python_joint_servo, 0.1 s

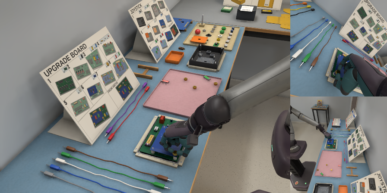R joints -86 29 -53 114 -11 24 60, 444 252 31, -2 0 -100, 99 -15 -1, 4, tips 18 33 106, 19 59 108, 7 45 62, -11 43 56, -22 42 51. Torso joints 596. Base. Camera 276 859 693, 33 -75 -57, -92 -39 -3
arm.servo_j([-1.509, 0.507, -0.927, 1.986, -0.191, 0.416, 1.044])
arm.gripper.move(0.004)
arm.move_thumb(0.018, 0.033, 0.106)
arm.move_index(0.019, 0.059, 0.108)
arm.move_middle(0.007, 0.045, 0.062)
arm.move_ring(-0.011, 0.043, 0.056)
arm.move_little(-0.022, 0.042, 0.051)
torso.move(0.596)
base.move(0.000, 0.000, 0.000)

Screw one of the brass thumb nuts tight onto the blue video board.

arm.servo_j([-1.589, 0.741, -1.044, 1.784, -0.021, 0.852, 1.480])
arm.gripper.move(0.000)
arm.move_thumb(0.018, 0.038, 0.104)
arm.move_index(0.020, 0.051, 0.104)
arm.move_ring(-0.010, 0.043, 0.056)
